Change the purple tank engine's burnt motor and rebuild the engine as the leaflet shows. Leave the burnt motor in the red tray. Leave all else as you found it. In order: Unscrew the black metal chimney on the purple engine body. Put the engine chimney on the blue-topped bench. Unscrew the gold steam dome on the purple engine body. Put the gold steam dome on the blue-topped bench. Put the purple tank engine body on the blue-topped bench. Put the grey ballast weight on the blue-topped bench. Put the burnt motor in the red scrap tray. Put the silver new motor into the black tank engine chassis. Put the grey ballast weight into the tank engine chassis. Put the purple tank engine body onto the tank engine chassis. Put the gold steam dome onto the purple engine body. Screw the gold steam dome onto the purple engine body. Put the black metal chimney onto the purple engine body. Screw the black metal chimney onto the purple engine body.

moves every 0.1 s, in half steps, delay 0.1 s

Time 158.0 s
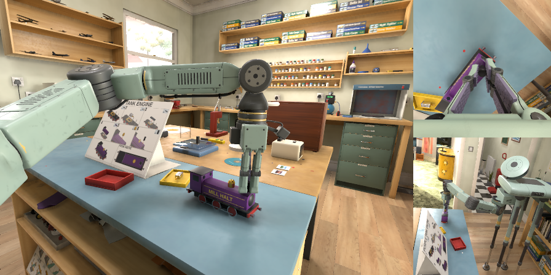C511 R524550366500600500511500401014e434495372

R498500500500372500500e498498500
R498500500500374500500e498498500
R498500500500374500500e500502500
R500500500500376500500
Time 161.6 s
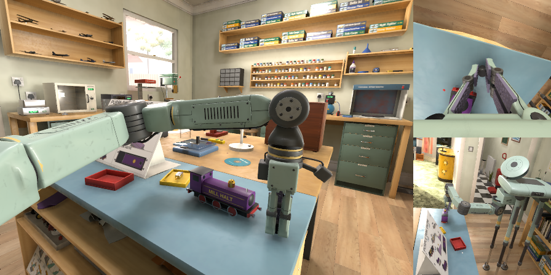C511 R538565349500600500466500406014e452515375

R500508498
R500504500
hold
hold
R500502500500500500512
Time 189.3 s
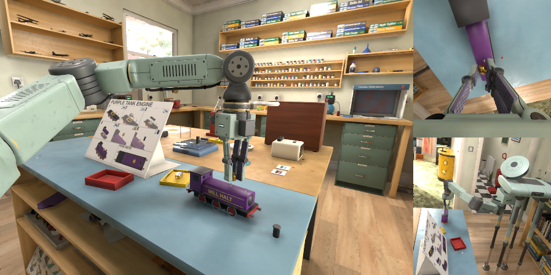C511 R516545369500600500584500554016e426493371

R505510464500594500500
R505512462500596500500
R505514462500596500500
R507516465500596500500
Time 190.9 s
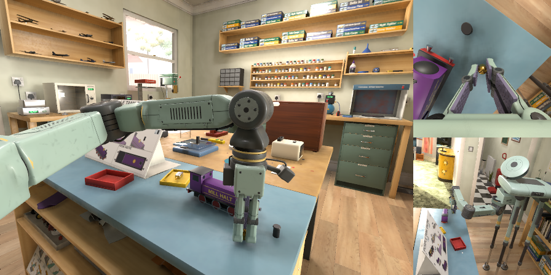C511 R520566344500600500490500400016e436515377

R500502500500500500500
R500500502
hold
R500500500500500500511
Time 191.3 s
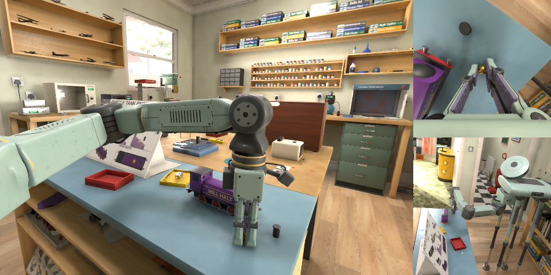C511 R520567344500600500490500401016e436516377

hold
hold
hold
hold
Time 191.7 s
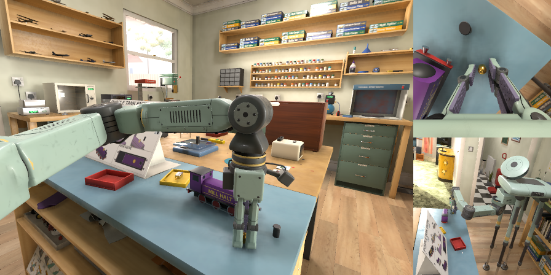C511 R520567344500600500490500401027e436516377

hold
R500488500
R500474500
R500454500
R500440502500502500537
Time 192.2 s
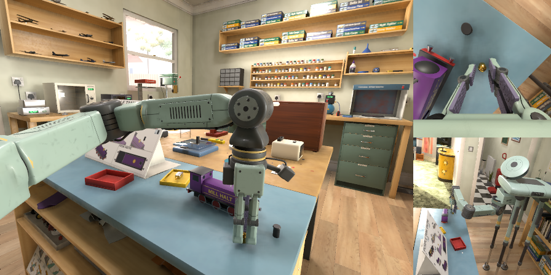C511 R520564344500600500490500401027e436515377

R501436506497504495500
R502442513492510488500
R503456525487516481500
R504466533485520475500
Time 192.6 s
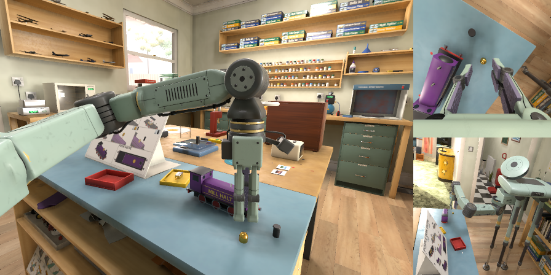C511 R520551346506600496485497401045e434511377

R503478535481522470500
R503484535482524468500
R505488536484526468500
R505490538486524467500
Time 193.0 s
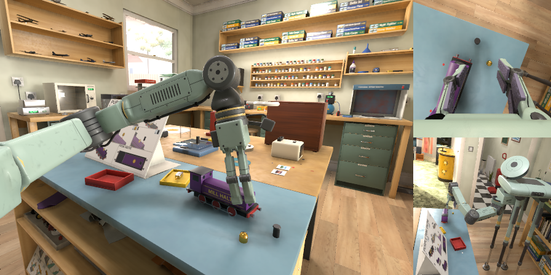C511 R521546353525595481467490406064e424521378

R505492538486522465500
R503492537489522463500e471578492
R503494535489522463500
R504496531490518467500
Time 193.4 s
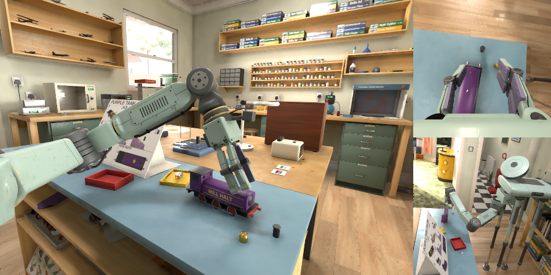C511 R521545361543584467450492414064e417535377

R504498529493514472500
R502498521496512477500
R501500515497508485500
R500500508498504489500
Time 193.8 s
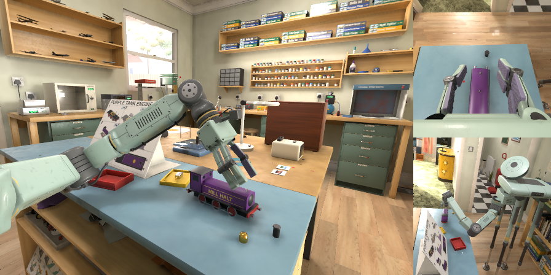C511 R522544366555572458440499420064e414548374

R501498504
hold
R502500502500500500500
hold
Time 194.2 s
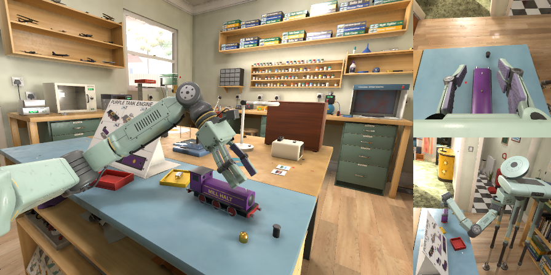C511 R522544367556571457439500421064e414549374

R500500500
hold
hold
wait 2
Re487480502
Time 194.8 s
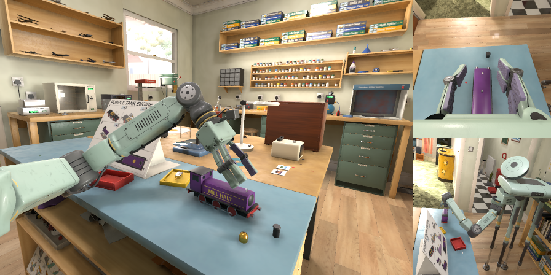C511 R522544367556571457439500421064e414549374

Re475458503
Re469448502
Re473456501
hold
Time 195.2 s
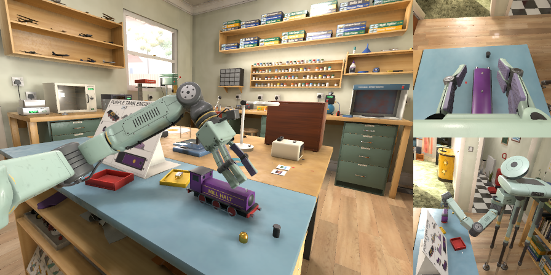C511 R522544367556571457439500421064e409540375

hold
R500500500
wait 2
R500508500500502500500
R500518498
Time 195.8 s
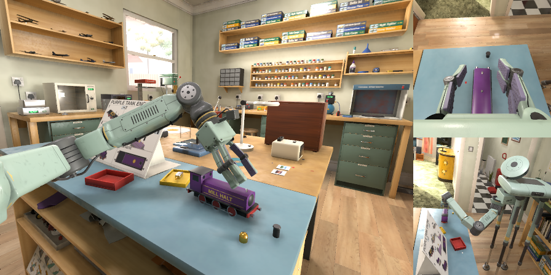C511 R522544367556571457439500421064e408540375

R500532498500502500500
R498542498
R498544500
R500538500
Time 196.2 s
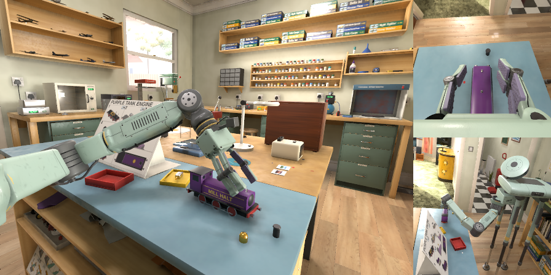C511 R522550367556571457438500421064e407543374

R500528500
R500518500
R500508500
hold
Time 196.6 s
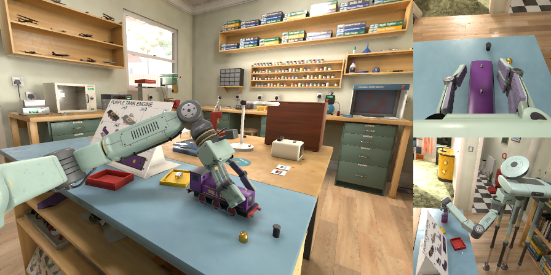C511 R522556367556571456438500421064e407547373

R500500500500500500471
hold
hold
hold
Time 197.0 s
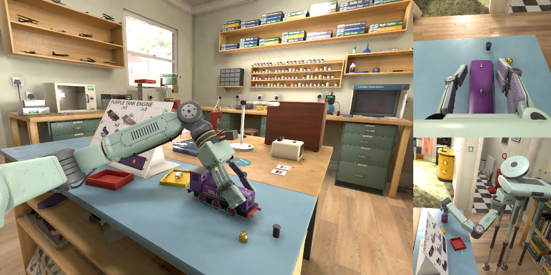C511 R522556367556571456438500421054e407547373

hold
hold
hold
hold
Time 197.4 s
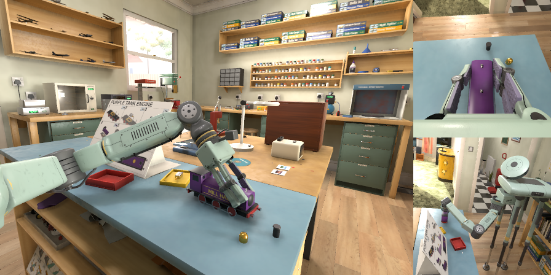C511 R522556367556571457438500421043e407547373

hold
hold
R500488500
R500476500
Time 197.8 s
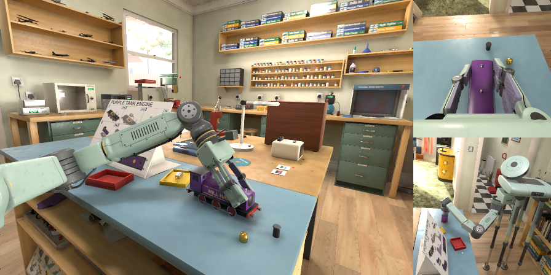C511 R522556367556571456438500421043e407547373

R500466500
R500464500
R500456500
R500454502
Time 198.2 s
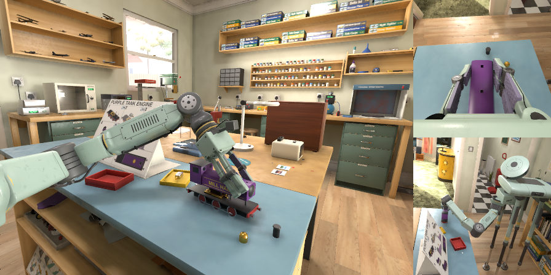C511 R522548367556571456438500421043e408542374

R506464511
R515482527
R527506548
R538524565
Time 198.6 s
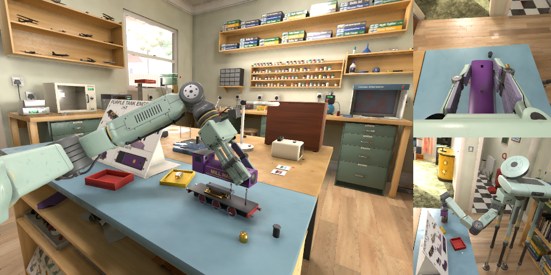C511 R525544372556571456438500422043e412539376

R546542578500498500500
R547552581
R542558575502496500500
R536558564
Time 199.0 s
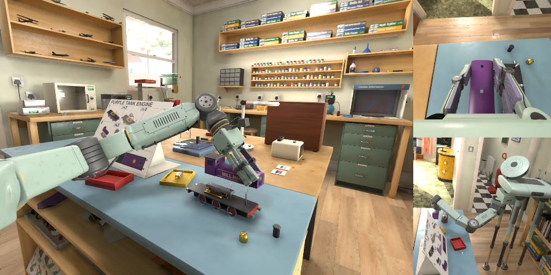C511 R533552386556570455438499422043e420540377

R524554543
R515548527
R506536511
R501522504
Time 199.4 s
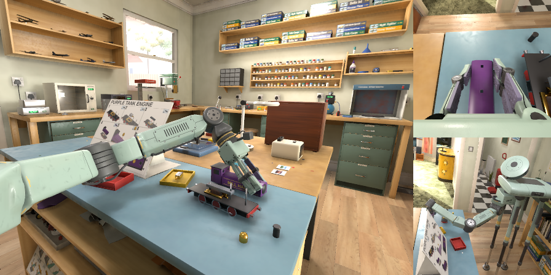C511 R538563394556570457439500421043e427543377

R500510500
hold
hold
R500502500500500502520
hold
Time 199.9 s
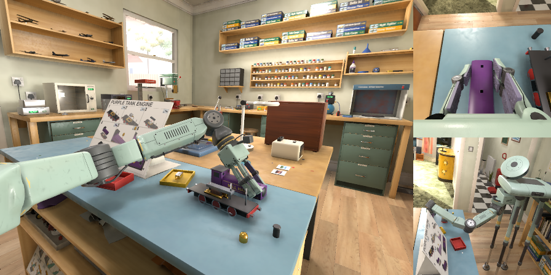C511 R538564394556571457439500421043e427544377

R500500500500500500500
hold
hold
hold
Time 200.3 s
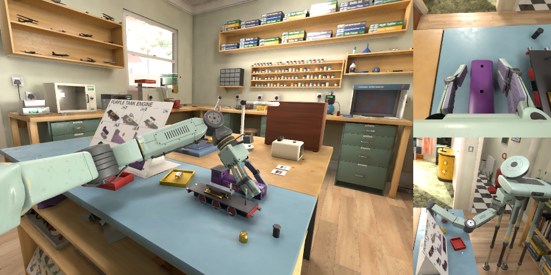C511 R538565394556571457439500421064e427544377

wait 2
R500490500
R500476500
R500456500
R498444498502500500468
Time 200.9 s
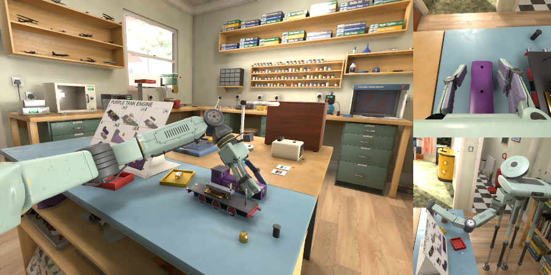C511 R538562394556571457439500421063e428543377

R491450494505500505500
R482464488508500512500
R471476482513500519500
R461482478518500524500
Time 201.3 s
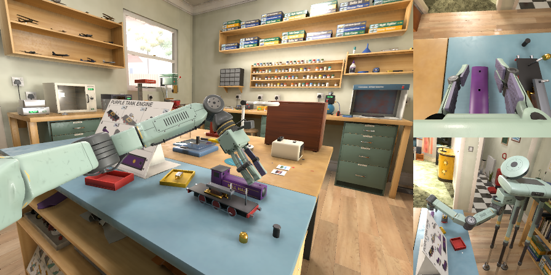C511 R536553393553574459439500421049e427536378

R456484475521500527500
R454488475523500529500
R452490472521502529500
R454490473521502529500
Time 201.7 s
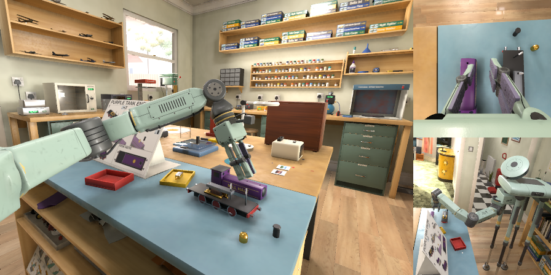C511 R527549388539588471439501420031e423525378

R452490472521500530500
R454492473521500530500
R456494475521502529500
R459494478519502526500
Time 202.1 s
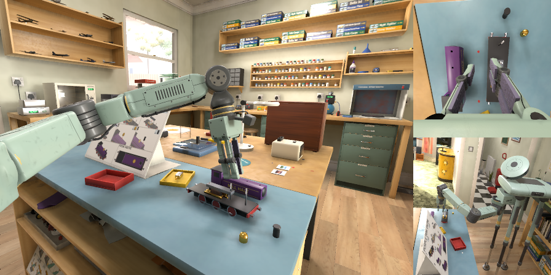C511 R518548382520597485439500421031e420514377

R465494479516500521500
R473494482513500519500
R480498490508500514500
R489498494505500507500
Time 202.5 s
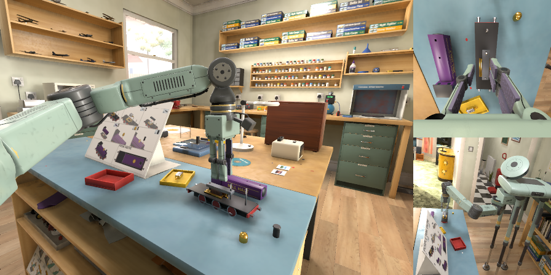C511 R510546378504600498439501421031e420506375

R494500497
hold
R500500500500502502500
R500500500
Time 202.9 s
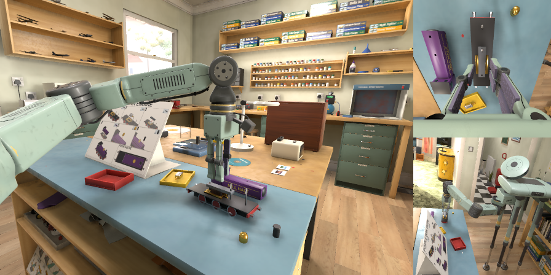C511 R509546377501600500439500421031e420505375

R500500500500500500500
hold
hold
R500510500
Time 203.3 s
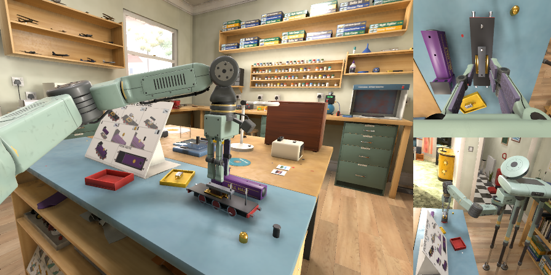C511 R509546377500600500438500421031e420505375

R500522500
R500534500
R500540500
R500534500
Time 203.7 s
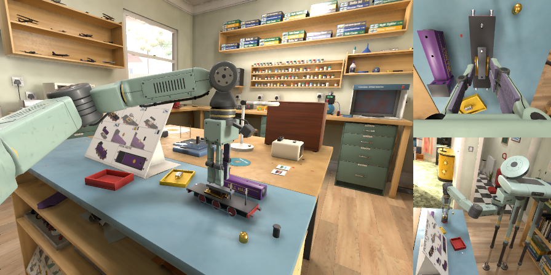C511 R509550377500600500438500421031e420506375

R500522500
hold
R500504500
hold
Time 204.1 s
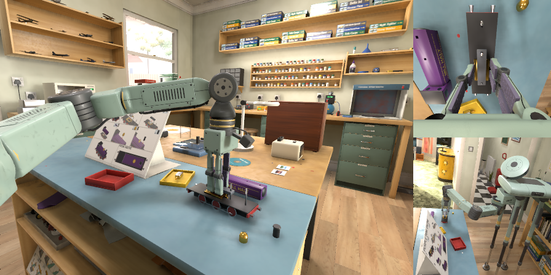C511 R509555377500600500438500421031e419509376

R500500500500502500468
hold
R500500500500500500500
hold
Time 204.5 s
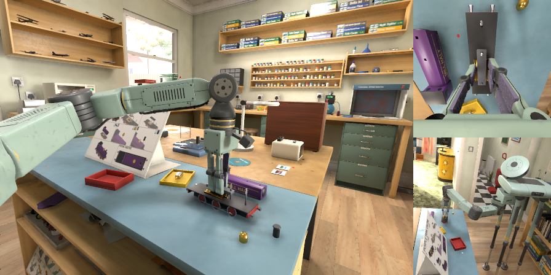C511 R509555377500600500438500422018e419509376

hold
hold
hold
hold
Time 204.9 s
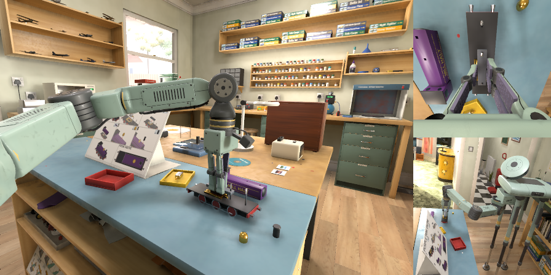C511 R509555377500600500438500422017e419509376

hold
hold
R500490500
R500478500
R500468500
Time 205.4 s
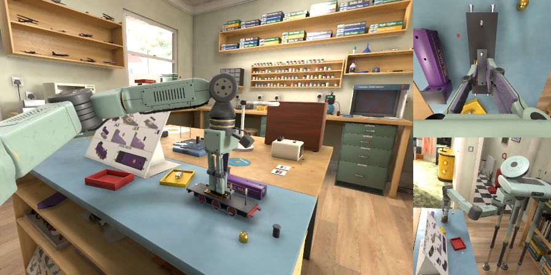C511 R509555377500600500438500422017e419509376

R500466500
R499466496
R496472489
R489492475
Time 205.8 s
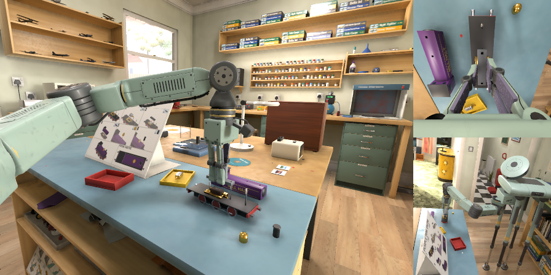C511 R509548377500600500438500422017e420505375

R483516460500498500500
R478540445
R476554436
R477562440498498500500
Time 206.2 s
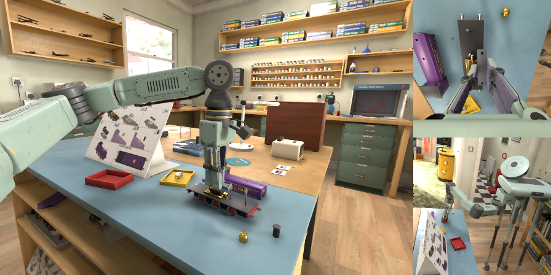C511 R506550369500600501439501421017e417506375

R481560451
R486554469
R493542482
R497530493
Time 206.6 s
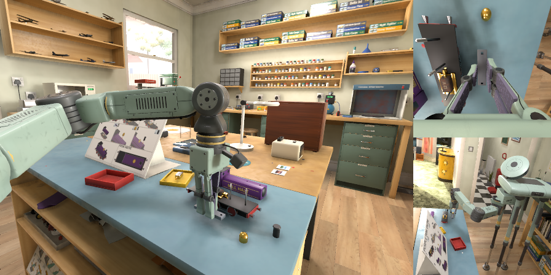C511 R501563359500600500439500421017e413511375

R500518498
hold
hold
R500500500
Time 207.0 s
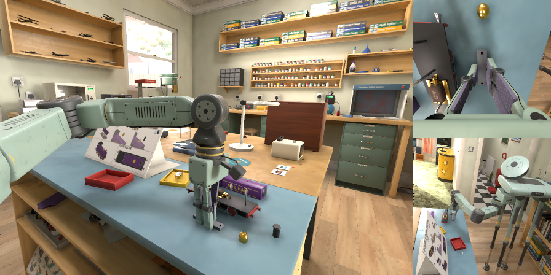C511 R501567358500600500439500421017e412513375

hold
R500502500500500500514
hold
hold
hold
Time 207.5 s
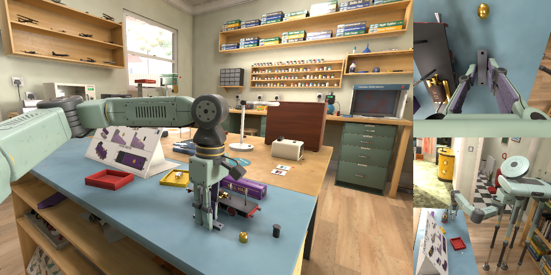C511 R501567358500600500439500421027e412513375

hold
hold
R500490500
R500474502
R504456519
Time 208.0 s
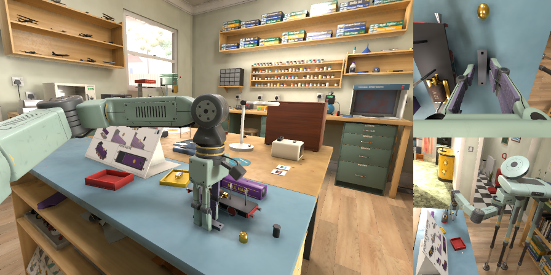C511 R501567358500600500439500421031e412513375

R509446536
R518440556
R519440569500502500500
R520448567
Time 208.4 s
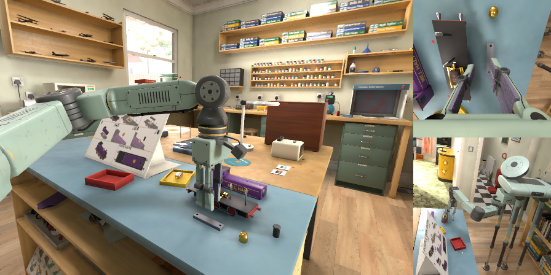C511 R503556365500600500439500421031e414508375

R516460556502502500500
R511474539
R508484524
R504492513
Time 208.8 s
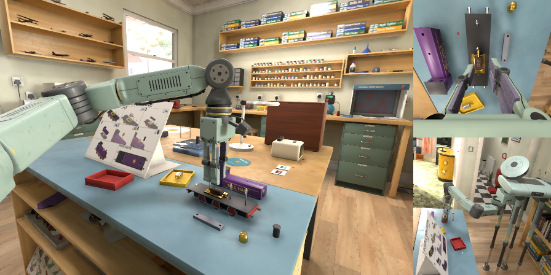C511 R506547377500600500438500421031e418505374

hold
R500500502
hold
hold
hold
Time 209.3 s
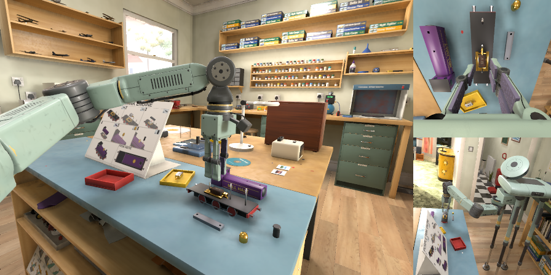C511 R507546379500600500438500421031e418504374

hold
R500508500
R500518500
R500532500
R500540500
R500540500
